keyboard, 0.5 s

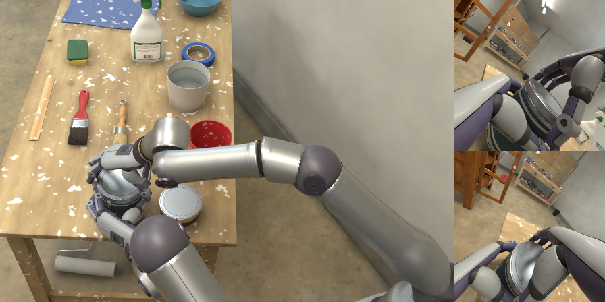R -149 967 681, -1 100 0, -94 -1 35, 106, tips 17 -19 132, 29 122 133, 5 114 138, -17 108 133. L -147 1007 692, 4 16 99, 100 2 -5, 106, tips 17 11 136, 29 -116 137, 5 -107 138, -17 -109 134. Camera 1108, 8 76 64, 99 -11 0

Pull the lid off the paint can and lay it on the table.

R> x16 thumb 0 41 5 index -2 -24 6 middle 0 -16 0 ring -1 3 2 L> x15
